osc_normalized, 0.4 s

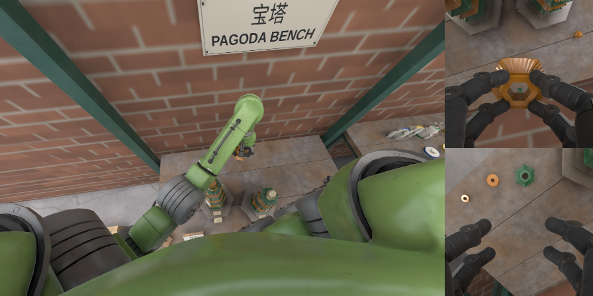R 167 -503 318, 0 0 -100, 58 81 0, 57, tips 18 -37 146, 18 36 147, -18 36 146, -18 -36 147. L 383 -132 385, 0 -1 -100, 33 94 -1, 20, tips 19 18 146, 18 -18 146, -18 -17 146, -18 18 146. Base. Camera 96 -11 954, 48 -7 -87, -15 -99 0

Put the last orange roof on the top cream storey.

[0.007, 0.002, 0.000, 0.000, 0.000, 0.000, 0.09, 0.000, 0.000, 0.000, 0.000, 0.000, 0.000, 0.000, 0.000, 0.000, 0.000, 0.000, 0.000, 0.006, 0.001, -0.002, 0.000, 0.000, 0.000, 0.92, 0.000, 0.000, 0.000, 0.000, 0.000, 0.000, 0.000, 0.000, 0.000, 0.000, 0.000, 0.000, -0.255, -0.044, 0.000]
